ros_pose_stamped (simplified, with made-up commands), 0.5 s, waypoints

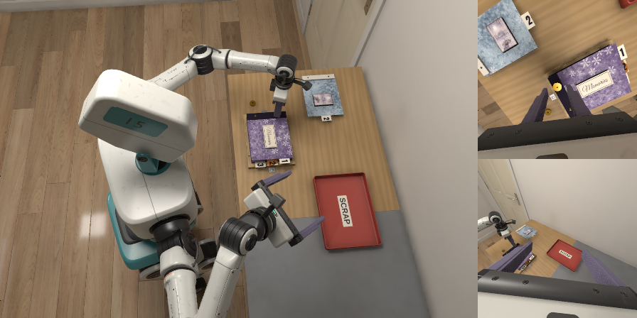R 385 -267 1273, 77 25 -58, 21 -97 -13, 128. L 574 198 897, 0 0 -100, -59 -81 0, 48. Base. Camera 108 -504 2193, 17 39 -91, 93 -37 1
right_pose: {position: {x: 0.3848, y: -0.2671, z: 1.2730}, orientation: {x: -0.887, y: -0.066, z: -0.444, w: 0.107}}
right_gripper: {position: 0.1280}
left_pose: {position: {x: 0.5742, y: 0.1980, z: 0.8974}, orientation: {x: -0.950, y: 0.312, z: 0.000, w: 0.001}}
left_gripper: {position: 0.0482}
base: {forward: 0.0000, left: 0.0000, turn_left: 0.000}

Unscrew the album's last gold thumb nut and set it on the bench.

right_pose: {position: {x: 0.3848, y: -0.2672, z: 1.2730}, orientation: {x: -0.887, y: -0.066, z: -0.444, w: 0.108}}
left_pose: {position: {x: 0.5745, y: 0.1979, z: 0.8742}, orientation: {x: -0.883, y: 0.469, z: 0.000, w: 0.001}}
left_gripper: {position: 0.0442}
